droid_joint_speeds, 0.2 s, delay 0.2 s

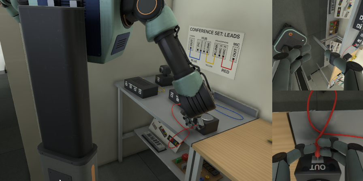R joints -18 35 102 29 -78 -44, 343 -413 33, 8 -7 -99, 62 78 0, 3, tips 0 -12 129, 12 8 130, -12 10 130. L joints -55 112 107 163 -26 89, 374 347 179, 13 -57 -81, 59 -62 52, 30, tips 0 24 146, 12 -23 147, -12 -23 147. Torso joints 896. Base. Camera -600 -439 608, 87 32 -39, 36 -93 3

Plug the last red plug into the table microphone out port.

[-0.01, 0.07, -0.04, 0.11, 0.14, -0.05, 1.00, 0.000, 0.000, 0.000, 0.000, 0.000, 0.000, 0.000, 0.000, 0.000, 0.00, 0.00, 0.00, -0.01, 0.00, 0.01, 0.76, 0.000, 0.000, 0.000, 0.000, 0.000, 0.000, 0.000, 0.000, 0.000, 0.000, 0.000, 0.000, 0.00]
